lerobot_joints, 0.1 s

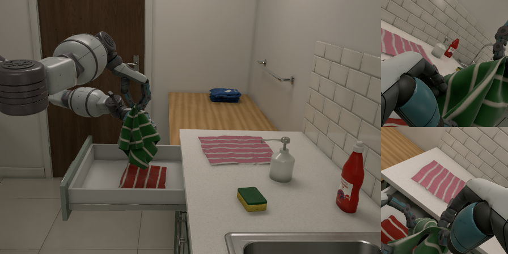R joints 104 40 -82 111 52 -83 72, 739 -71 1120, 3 0 -100, 100 -2 3, 0, tips 22 49 151, 30 69 154, 6 71 153. L joints 58 39 -51 92 110 -27 10, 750 0 982, -14 -92 -36, -97 21 -15, 62, tips 21 -17 153, 30 -99 155, 6 -100 155. Torso joints 509. Base. Camera 635 -1398 1503, 22 92 -33, 97 -22 5
{"right_j1.pos": 104.3, "right_j2.pos": 40.1, "right_j3.pos": -81.6, "right_j4.pos": 111.0, "right_j5.pos": 51.8, "right_j6.pos": -83.4, "right_j7.pos": 71.9, "right_grip.pos": 0, "right_thumb_x.pos": 21.7, "right_thumb_y.pos": 49.4, "right_thumb_z.pos": 150.8, "right_index_x.pos": 30.0, "right_index_y.pos": 69.5, "right_index_z.pos": 153.5, "right_middle_x.pos": 6.0, "right_middle_y.pos": 70.6, "right_middle_z.pos": 153.4, "left_j1.pos": 58.1, "left_j2.pos": 38.8, "left_j3.pos": -50.9, "left_j4.pos": 92.0, "left_j5.pos": 110.5, "left_j6.pos": -26.5, "left_j7.pos": 10.2, "left_grip.pos": 52, "left_thumb_x.pos": 21.3, "left_thumb_y.pos": -16.7, "left_thumb_z.pos": 153.4, "left_index_x.pos": 29.9, "left_index_y.pos": -99.0, "left_index_z.pos": 154.8, "left_middle_x.pos": 6.1, "left_middle_y.pos": -99.7, "left_middle_z.pos": 154.7, "t1.pos": 508.7, "forward.pos": 0.0, "left.pos": 0.0, "turn_left.pos": 0.0}

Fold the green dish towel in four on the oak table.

{"right_j1.pos": 104.3, "right_j2.pos": 40.1, "right_j3.pos": -81.6, "right_j4.pos": 111.0, "right_j5.pos": 51.8, "right_j6.pos": -83.5, "right_j7.pos": 71.9, "right_grip.pos": 0, "right_thumb_x.pos": 22.1, "right_thumb_y.pos": 54.0, "right_thumb_z.pos": 149.3, "right_index_x.pos": 29.8, "right_index_y.pos": 65.6, "right_index_z.pos": 152.2, "right_middle_x.pos": 6.0, "right_middle_y.pos": 70.1, "right_middle_z.pos": 152.5, "left_j1.pos": 57.4, "left_j2.pos": 40.2, "left_j3.pos": -51.0, "left_j4.pos": 94.2, "left_j5.pos": 109.9, "left_j6.pos": -25.7, "left_j7.pos": 11.3, "left_grip.pos": 54, "left_thumb_x.pos": 21.4, "left_thumb_y.pos": -16.5, "left_thumb_z.pos": 153.4, "left_index_x.pos": 29.9, "left_index_y.pos": -100.6, "left_index_z.pos": 154.8, "left_middle_x.pos": 6.1, "left_middle_y.pos": -100.5, "left_middle_z.pos": 154.7, "t1.pos": 508.7, "forward.pos": 0.0, "left.pos": 0.0, "turn_left.pos": 0.0}
